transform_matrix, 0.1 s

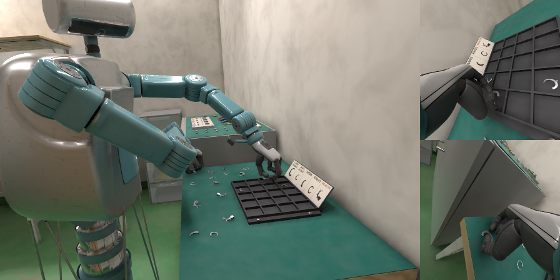R 338 228 -4, 0 0 -100, 74 68 0, 5, tips 18 33 107, 18 62 108, 6 43 74. L 595 23 20, 0 0 -100, -71 71 0, 0, tips 18 -38 106, 19 -53 108, 7 -45 63. Base. Camera 338 -770 372, 7 97 -23, 99 -9 -8
right matrix: -0.675 0.738 -0.003 0.338 0.738 0.675 -0.001 0.228 0.001 -0.002 -1.000 -0.004; gripper: 0.005; thumb: 0.018 0.033 0.107; index: 0.018 0.062 0.108; middle: 0.006 0.043 0.074
left matrix: -0.706 -0.708 -0.001 0.595 -0.708 0.706 0.002 0.023 -0.001 0.001 -1.000 0.020; gripper: 0.000; thumb: 0.018 -0.038 0.106; index: 0.019 -0.053 0.108; middle: 0.007 -0.045 0.063
base: 0.000 0.000 0.000

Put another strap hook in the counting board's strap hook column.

right matrix: -0.675 0.737 -0.003 0.338 0.737 0.675 -0.002 0.228 0.001 -0.004 -1.000 -0.005; gripper: 0.004; thumb: 0.018 0.034 0.107; index: 0.018 0.060 0.108
left matrix: -0.705 -0.709 -0.001 0.595 -0.709 0.705 0.001 0.023 0.000 0.001 -1.000 0.017; thumb: 0.018 -0.041 0.104; index: 0.020 -0.049 0.105
